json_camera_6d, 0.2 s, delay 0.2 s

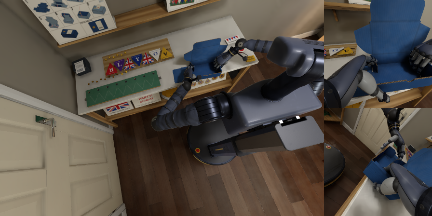R 451 -316 1150, 2 35 94, -92 36 -11, 6, tips 17 42 123, 20 65 125, 4 61 125, -12 59 121, -28 61 109. L 260 -266 1125, 64 -10 76, 32 94 -14, 96, tips 15 15 122, 21 -109 122, 4 -109 124, -12 -109 120, -28 -107 100. Base. Camera 1806, -10 -31 -94
{"right": {"position": [0.451, -0.316, 1.150], "rotation": [0.380, 0.865, -0.328, -0.925, 0.364, -0.113], "gripper": 0.006, "thumb": [0.017, 0.042, 0.123], "index": [0.020, 0.065, 0.125], "middle": [0.004, 0.061, 0.125], "ring": [-0.012, 0.059, 0.121], "little": [-0.028, 0.061, 0.109]}, "left": {"position": [0.260, -0.266, 1.125], "rotation": [0.700, -0.333, -0.632, 0.319, 0.937, -0.141], "gripper": 0.096, "thumb": [0.015, 0.015, 0.122], "index": [0.021, -0.109, 0.122], "middle": [0.004, -0.109, 0.124], "ring": [-0.012, -0.109, 0.120], "little": [-0.028, -0.107, 0.100]}, "base": [0.000, 0.000, 0.000]}

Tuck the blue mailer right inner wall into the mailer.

{"right": {"position": [0.451, -0.317, 1.148], "rotation": [0.380, 0.866, -0.325, -0.925, 0.350, -0.149], "gripper": 0.008, "thumb": [0.017, 0.041, 0.123], "index": [0.020, 0.068, 0.125], "middle": [0.004, 0.063, 0.125], "ring": [-0.012, 0.061, 0.121], "little": [-0.028, 0.063, 0.109]}, "left": {"position": [0.260, -0.265, 1.130], "rotation": [0.695, -0.348, -0.629, 0.320, 0.933, -0.163], "gripper": 0.096, "thumb": [0.015, 0.015, 0.122], "index": [0.009, -0.102, 0.123], "middle": [0.012, -0.111, 0.124], "ring": [-0.012, -0.109, 0.120], "little": [-0.028, -0.107, 0.101]}, "base": [0.000, 0.000, 0.000]}
